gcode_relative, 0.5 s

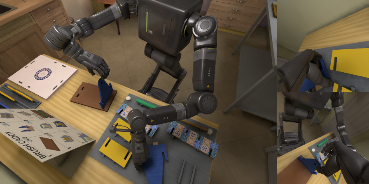R 440 -66 243, 3 1 -100, -63 77 -2, 46, tips 15 17 124, 21 79 125, 4 77 125, -13 76 121, -28 78 110. L 572 301 29, 0 -1 -100, -66 -75 1, 64, tips 16 7 124, 15 -101 125, 6 -44 74, -10 -40 66, -21 -39 59. Base. Camera 637 382 720, -42 -39 -82, -67 74 -1

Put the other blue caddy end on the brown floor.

T1 G91 G1 X0.1 Y-0.2 Z5.5 A0.0 B0.0 C0.0 S47.1
T2 G91 G1 X0.0 Y0.0 Z0.0 A0.0 B0.0 C0.0 S53.6
T2 M100 (thumb) -0.9 -9.9 0.0
T2 M100 (index) 0.0 8.1 0.3
